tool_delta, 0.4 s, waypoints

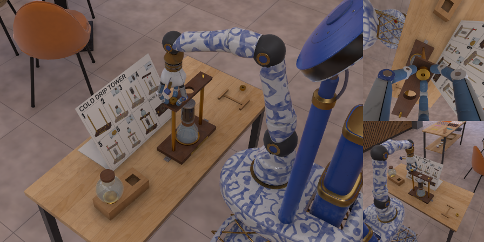R -13 1132 1218, 0 100 0, -74 0 67, 33, tips 0 -24 146, 22 12 146, -21 13 146. Base. Camera 1435, 1 71 70, 100 -1 0

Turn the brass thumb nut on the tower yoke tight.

R500500500500500388501t500499501i500499500m500500500 B500500500
